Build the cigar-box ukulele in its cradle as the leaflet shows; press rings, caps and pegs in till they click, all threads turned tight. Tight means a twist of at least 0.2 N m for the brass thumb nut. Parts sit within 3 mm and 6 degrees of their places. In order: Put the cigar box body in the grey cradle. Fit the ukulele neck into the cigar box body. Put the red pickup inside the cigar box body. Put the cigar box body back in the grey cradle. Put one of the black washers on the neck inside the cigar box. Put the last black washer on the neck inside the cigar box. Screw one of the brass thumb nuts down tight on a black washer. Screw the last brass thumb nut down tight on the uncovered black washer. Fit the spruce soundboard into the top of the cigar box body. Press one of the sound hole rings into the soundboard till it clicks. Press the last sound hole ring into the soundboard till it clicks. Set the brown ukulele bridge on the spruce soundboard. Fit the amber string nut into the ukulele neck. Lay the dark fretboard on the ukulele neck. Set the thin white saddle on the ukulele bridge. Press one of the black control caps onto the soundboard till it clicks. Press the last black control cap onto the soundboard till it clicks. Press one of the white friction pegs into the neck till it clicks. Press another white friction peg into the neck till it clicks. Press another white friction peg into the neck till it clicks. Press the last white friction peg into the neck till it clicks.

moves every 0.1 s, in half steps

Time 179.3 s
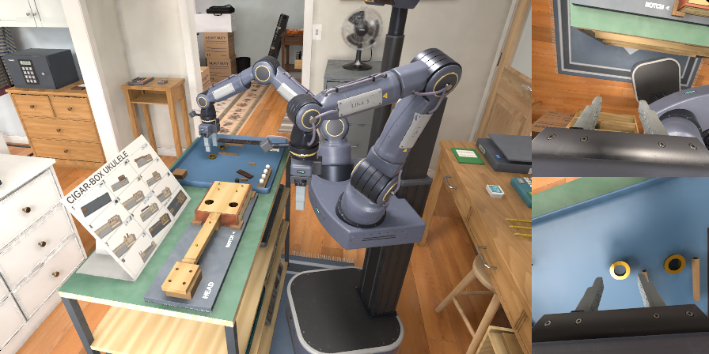C531 R436672615500600499538501593054e498580593 L521621432500600500517500599058e592548453

R495514504502500501497
R496504502500502500497
hold
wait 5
R493502503
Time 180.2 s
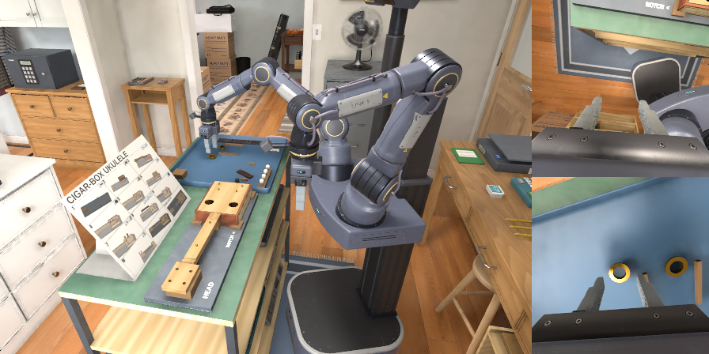C531 R436673615500600500538500593051e498581593 L521621432500600500517500599058e592548453

hold
hold
hold
R497524500
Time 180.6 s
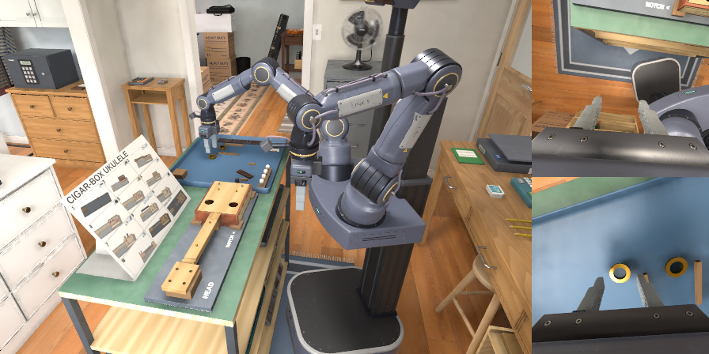C531 R436673615500600500538500593051e498581593 L521621432500600500517500599058e592548453

R497542500
R497548500
R496540502
R496524502
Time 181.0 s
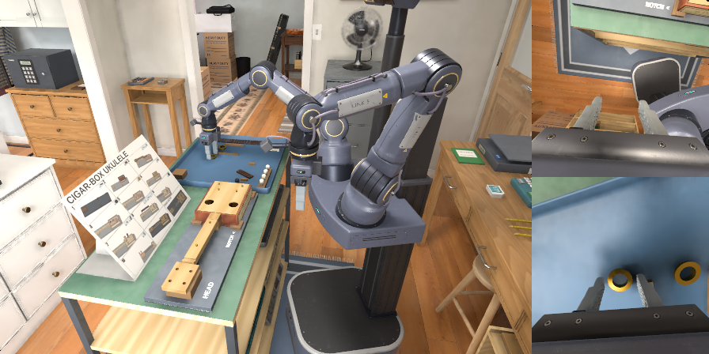C531 R436682615500600500538500593051e495584594 L521621432500600500517500599058e592548453

L496502502
hold
R495504504500498500460
R495504504500498500460
R496506502500500500460
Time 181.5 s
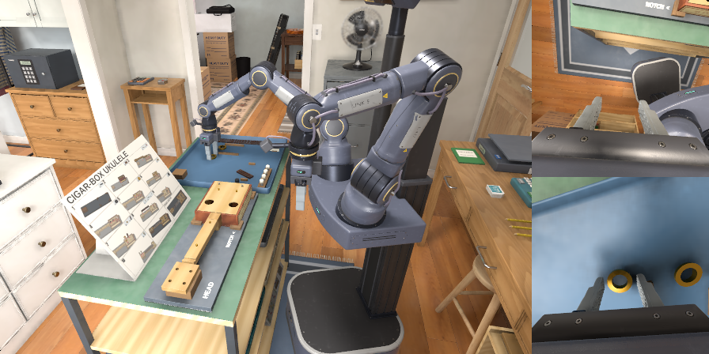C531 R436682615500600500537500593051e495585594 L521621432500600500517500599058e592548453

hold
R496504502500500500460
R495504504501500498490
R495504504501500498490
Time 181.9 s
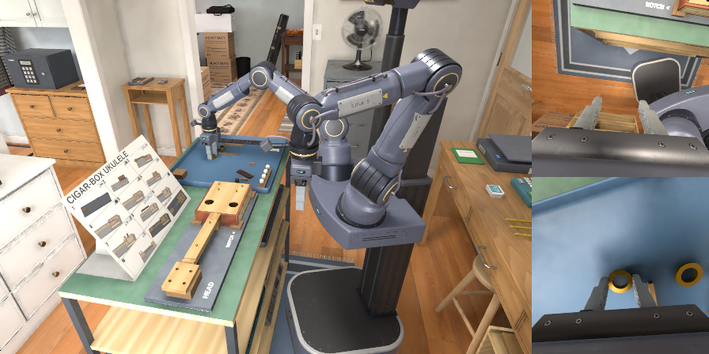C531 R436682615500600500537500593038e495585594 L521621432500600500517500599058e592548453

R494504501500500500490
hold
hold
hold
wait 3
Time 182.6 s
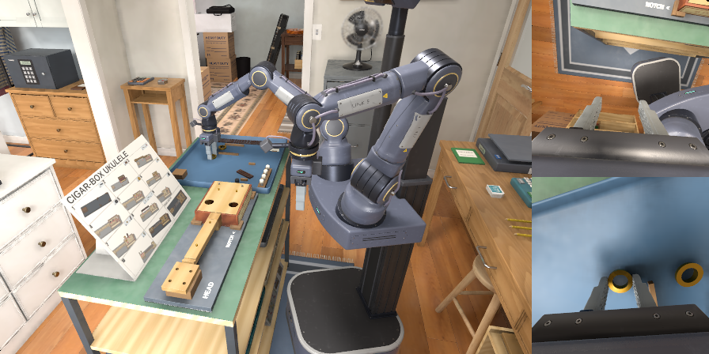C531 R436682614500600500537500593038e495585594 L521621432500600500517500599058e592548453

R496486502
R498464496
R502440480
R510428458e549422459
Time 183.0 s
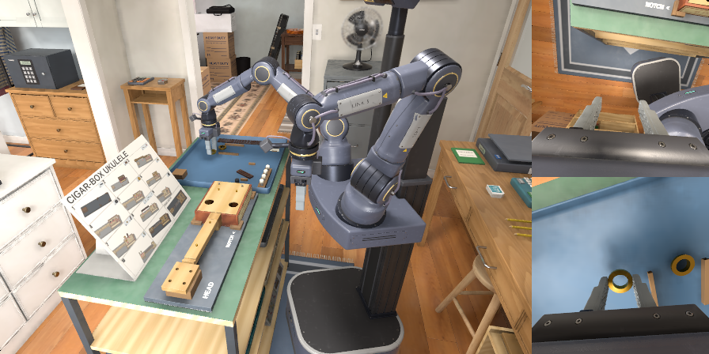C531 R437673611499600500537500593038e498580592 L521621432500600500517500599058e592548453

R517430431
R523442406
R527458394
R529470388
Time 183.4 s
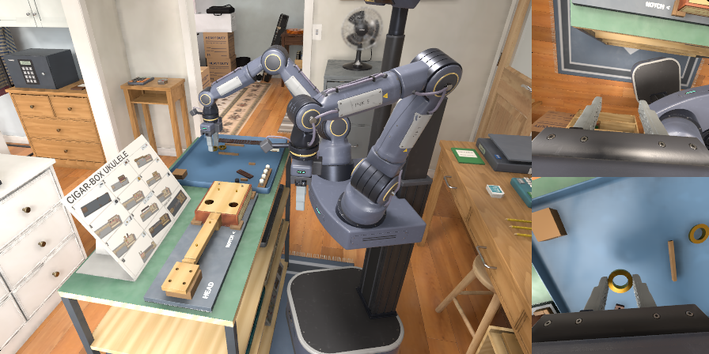C531 R443661591499600500537500593038e506568583 L521621432500600500517500599058e592548453

R529478383
R528486385
R529492380
R529496383
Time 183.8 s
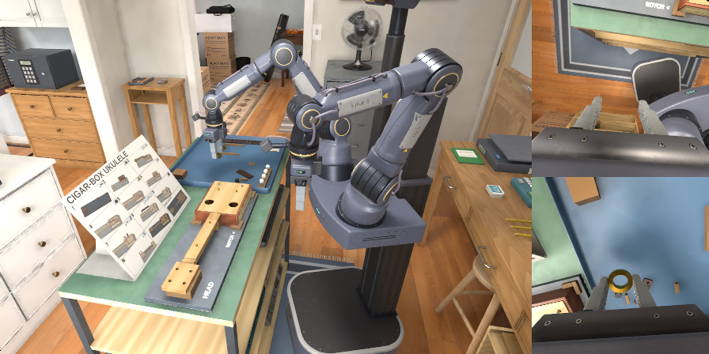C531 R450658566500600500537500593038e513561574 L521621432500600500517500599058e592548453

R531500384
R530502386
R529504388
R527504387
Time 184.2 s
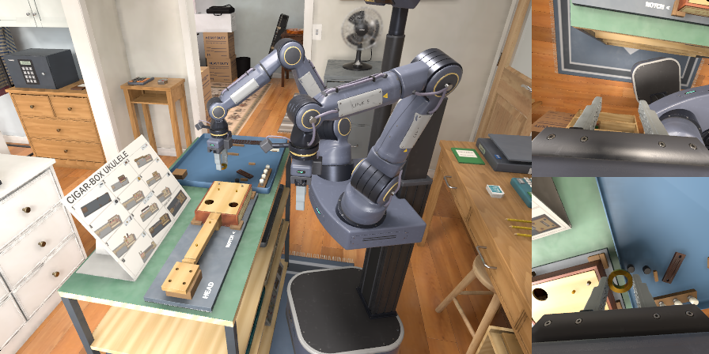C531 R458657539500600500537500593038e518558561 L521621432500600500517500599058e592548453

R527506394
R527506397
R524506401
R522508403
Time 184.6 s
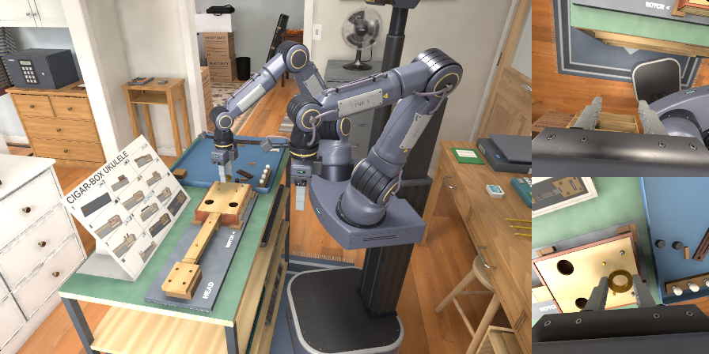C531 R464658520500600500537500593038e519559554 L521621432500600500517500599058e592548453

R524510404
R524512411
R520514416
R519518425
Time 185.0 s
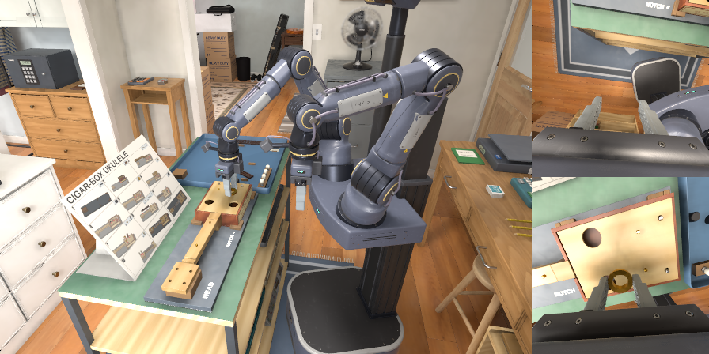C531 R470660502500600500537500593038e521561543 L521621432500600500517500599058e592548453

R513524448
R505528469
R499520487
hold
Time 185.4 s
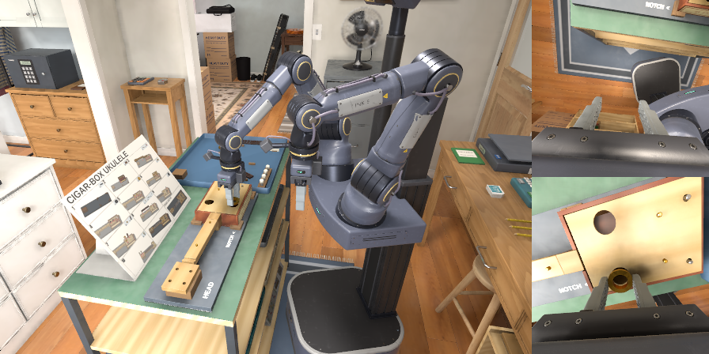C531 R471664495500600500537500593038e520564537 L521621432500600500517500599058e592548453

hold
hold
R498504503502500501500
R495506504505500513500
R495508504510500527500
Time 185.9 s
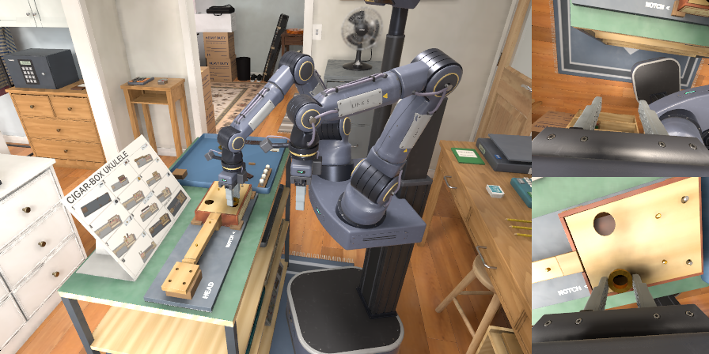C531 R471664496493600502537500593038e522564537 L521621432500600500517500599058e592548453

R496506502514500535500
R496506502514500532500 L496502502
R496508502509500521500
R496510502
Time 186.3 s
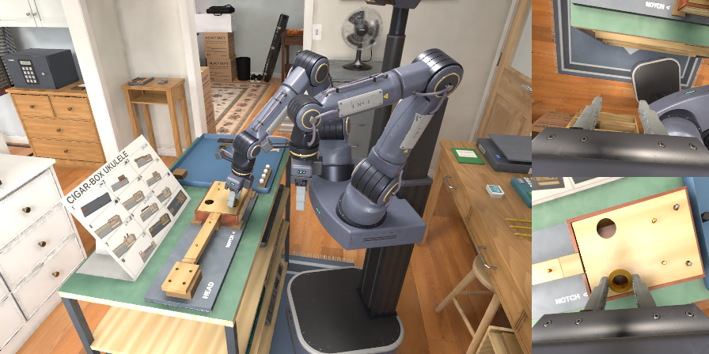C531 R471665496475596510537500593038e532562529 L521621432500600500517500599058e592548453

R497508500
R500506500
R503504500
R502504501500500497500
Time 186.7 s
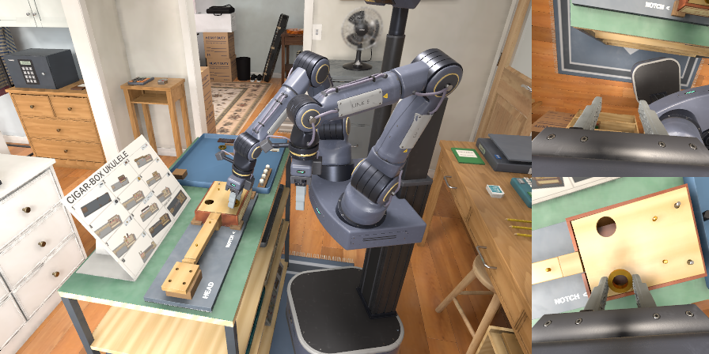C531 R471666495475596510537500593038e532563528 L521621432500600500517500599058e592548453

R499504502495500489500
R496506502491500479500
R496506502489500475500
R496506502489500475490
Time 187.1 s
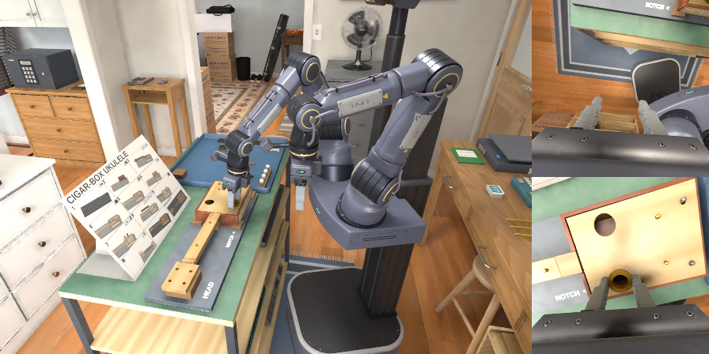C531 R471666496491599504538500593036e524564534 L521621432500600500517500599058e592548453

R496506502490500476490
R496506502492500480490
R496512502495500487500
R498518503
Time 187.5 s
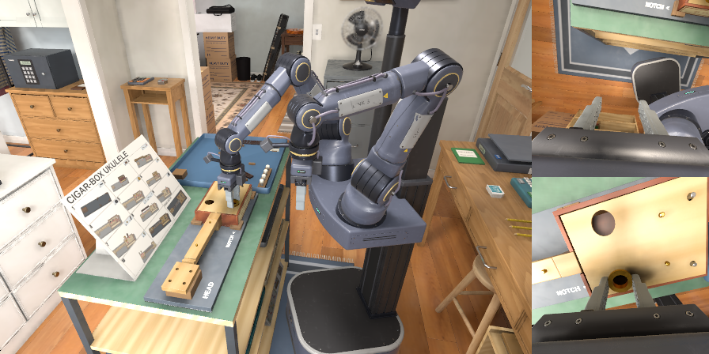C531 R471666496501600500538500593037e519565537 L521621432500600500517500599058e592548453

R496522502
R496524502
R496528502
R496532502
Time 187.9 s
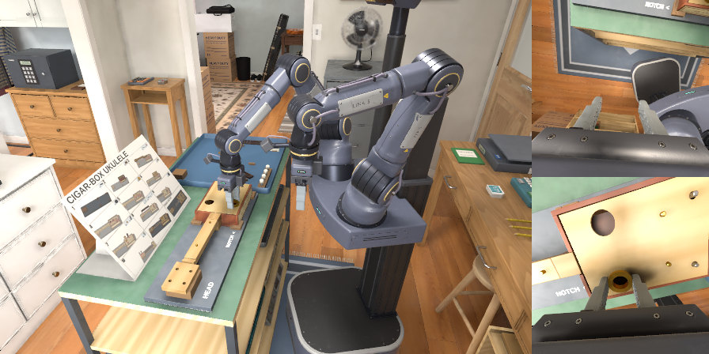C531 R471667496501600500538500593037e518566537 L522621432500600500517500599058e592548453

hold
R496504502 L495502504
hold
hold
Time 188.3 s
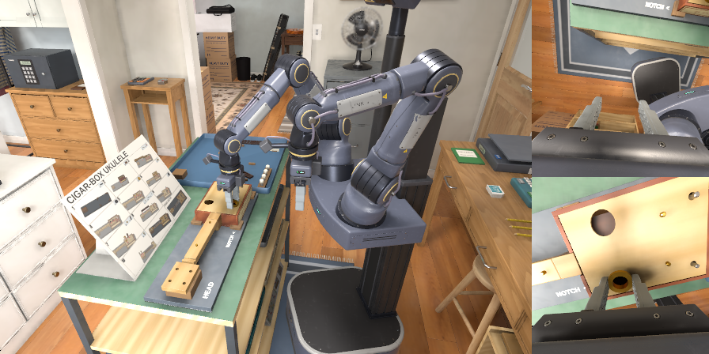C531 R471667495501600500538500593036e518566537 L521621432500600500517500599058e592548453

hold
hold
hold
R499502502500500500512
hold
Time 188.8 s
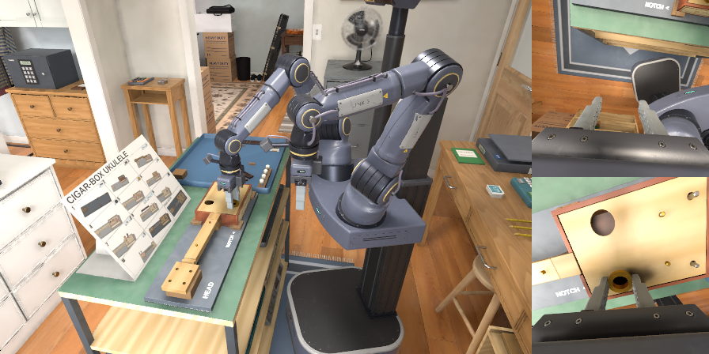C531 R471667496501600500538500593036e519566537 L521621432500600500517500599058e592548453

hold
hold
hold
hold
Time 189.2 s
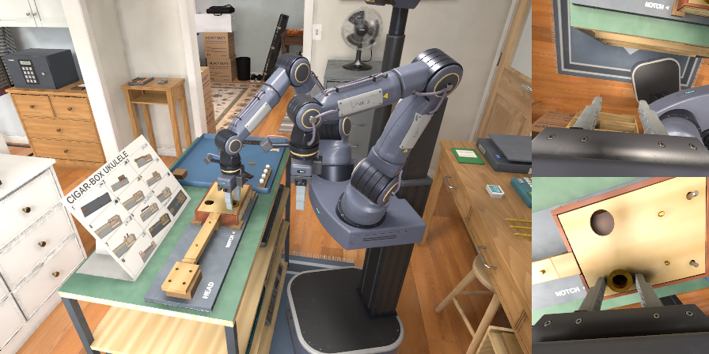C531 R471667496500600500538500593048e519566537 L521621432500600500517500599058e592548453

hold
R496502502
R496500502
hold
hold
R499502502
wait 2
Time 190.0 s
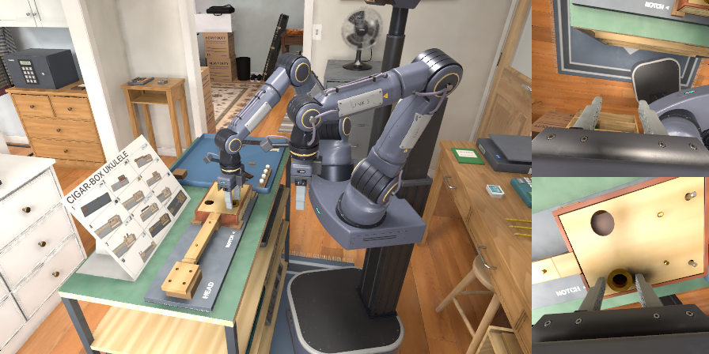C531 R471666496500600500538500593048e519565537 L521621432500600500517500599058e592548453

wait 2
R496498502
R498494503500500500472
R498496503
hold
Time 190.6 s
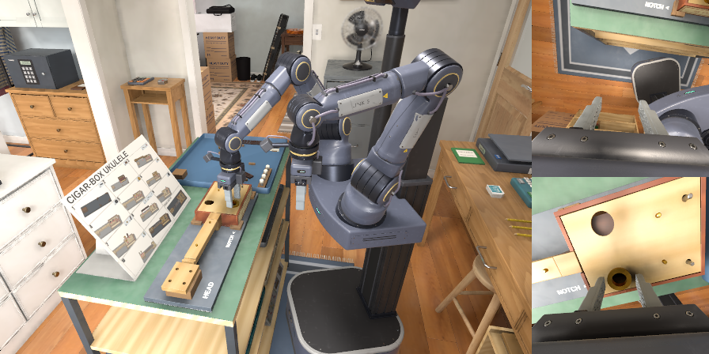C531 R471665496500600500538500593048e519565538 L521621432500600500517500599058e592548453

hold
hold
hold
hold
R497506500
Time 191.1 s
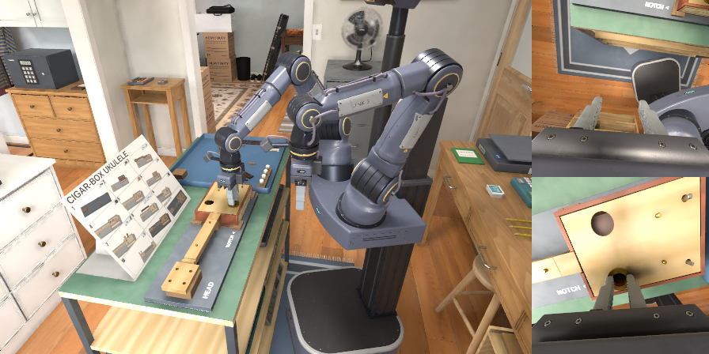C531 R471665496500600500538500593020e519565538 L521621432500600500517500599058e592548453

R497510500
R496512502
R498512503
R498514503
R498516503
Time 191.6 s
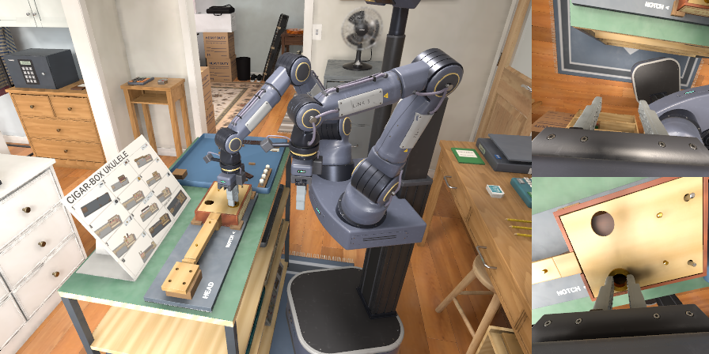C531 R471666496500600500538500593020e519565537 L522621432500600500517500599058e592548453

R498520503
R498522503
R498526503
R498526503
hold
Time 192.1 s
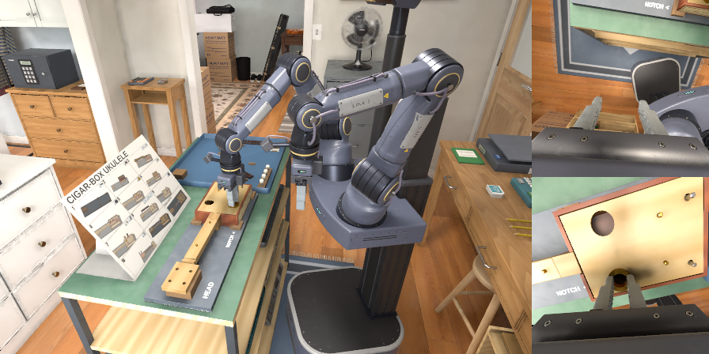C531 R471666496500600500538500593020e519565537 L522621432500600500517500599058e592548453

hold
R496504502 L495502504
hold
hold
R500504503
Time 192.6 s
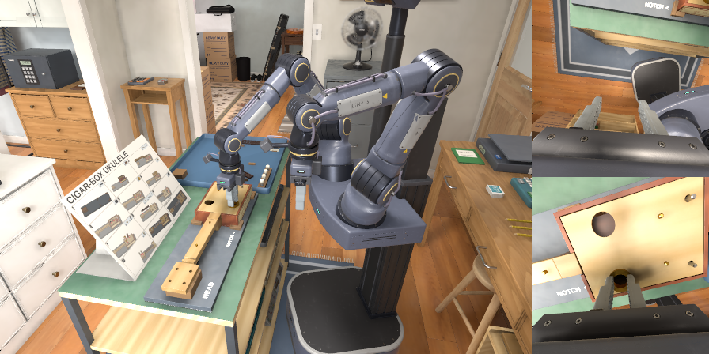C531 R471666496500600500538500593020e519565537 L521621432500600500517500599058e592548453

hold
hold
R497492515500498500500
R494480530500496500503
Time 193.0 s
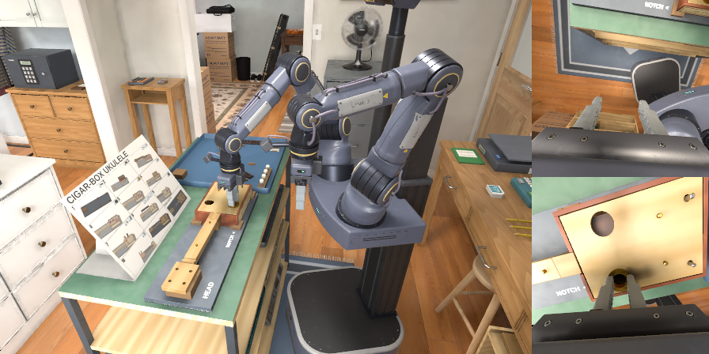C531 R471666497500600500537500593020e519565538 L521621432500600500517500599058e593548453

R487476562500492500500
R482482590500488500506
R478486614500484500500
R477490626500482500504
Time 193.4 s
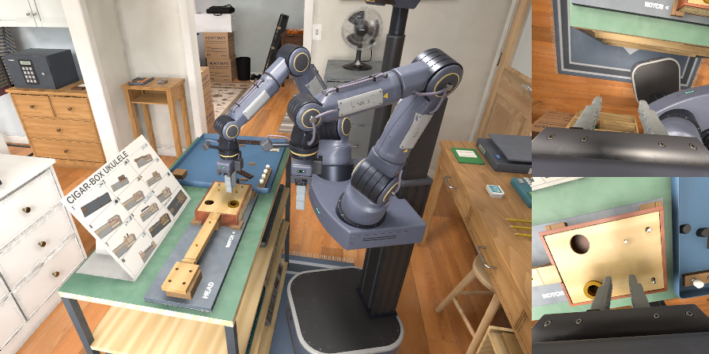C531 R468661514500600500530500596026e520560550 L522621432500600500517500599058e593548453

R477494626500482500500
R476498623500484500500
R477500626501482498500
R476500630501482498506
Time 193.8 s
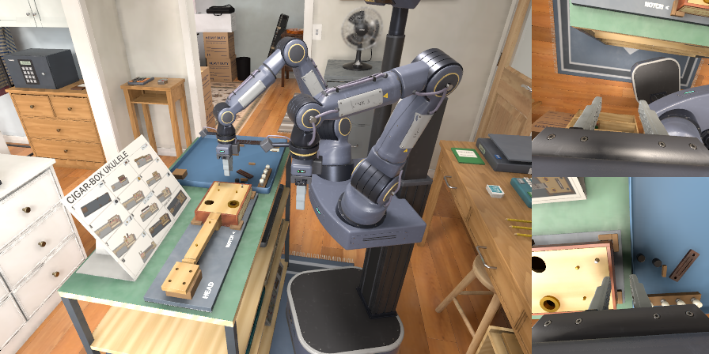C531 R463659543500600500515500599035e519557569 L522621432500600500517500599058e593548453

R477502629500482500500
R477502629500484500500
R476502630500482500500
R477504626501482498505
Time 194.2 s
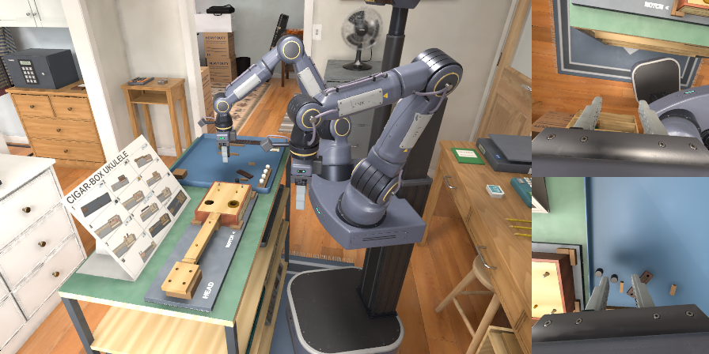C531 R459659567500600499504501600035e519558579 L522621432500600500517500599058e593548453

R475506627503482500500
R475506627502482501503
R477508626500484500500
R477510626500484500503
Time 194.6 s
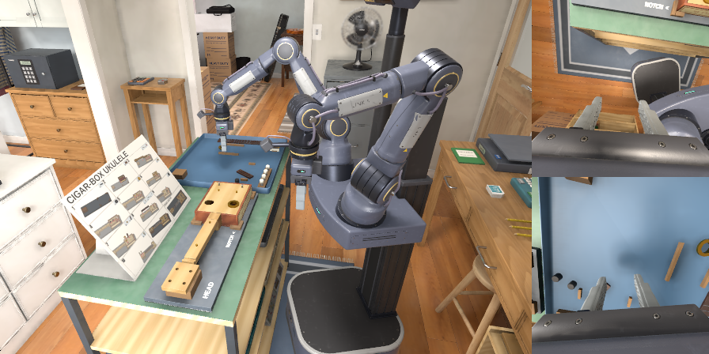C531 R454659593500600500491500600043e516561589 L522621432500600500517500599058e593548453

R475514627500482500500
R476516630502482501503
R477522626502482501500
R476528623502484501500
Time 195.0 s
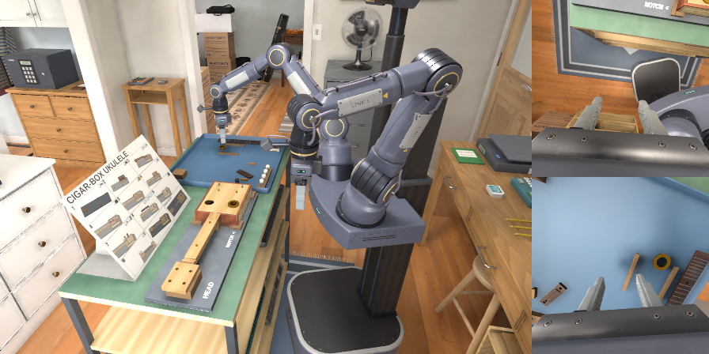C531 R449662619499600500478500598049e511569599 L521621432500600500517500599058e593548453

R478540614501486498500
R479546595500488500500
R486546561500492500500
R493540534502496501503
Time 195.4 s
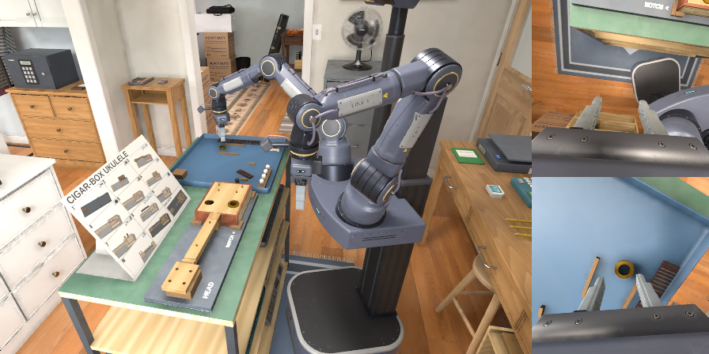C531 R446671639500600499470501595049e504581609 L521621432500600500517500599058e593548453

R493526513502498501500
hold
hold
hold
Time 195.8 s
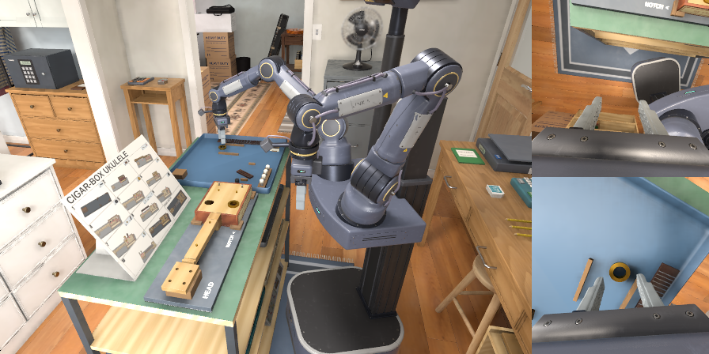C531 R446673640499600500469500595052e504582609 L521621432500600500517500599058e593548453

hold
hold
R494522501
R493542500
R494548501
